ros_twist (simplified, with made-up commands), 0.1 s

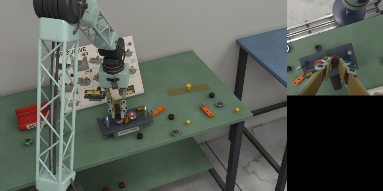R 471 -353 122, 0 0 -100, 41 91 0, 26. Base. Camera -893 1 1298, 75 -26 -61, -36 -93 -4

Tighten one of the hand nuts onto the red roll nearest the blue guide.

twist: {linear: {x: 0.000, y: 0.000, z: 0.000}, angular: {x: 0.00, y: 0.00, z: 0.00}}
gripper: {position: 0.042}
cmd_vel: {linear: {x: 0.000, y: 0.000}, angular: {z: 0.00}}
